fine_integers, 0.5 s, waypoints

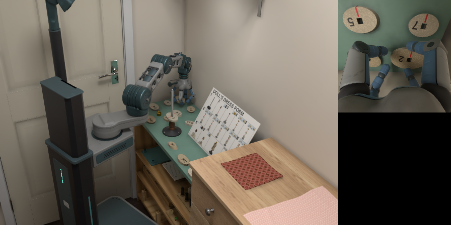R 719 87 38, 0 0 -100, 88 47 0, 66, tips 0 -34 154, 50 0 157, 0 50 157, -30 0 153. Base. Camera -1000 -1467 1300, 62 60 -50, 70 -71 0
71915,8686,3799,-16116,-26955,-10,6569,0,-3430,15426,5023,0,15729,0,5039,15711,-3008,0,15316,0,0,0

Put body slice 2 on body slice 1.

67120,5204,14072,-15831,-27167,-31,4987,0,-3359,15406,3048,0,15280,0,3091,15256,-2818,0,15246,-4,0,-3
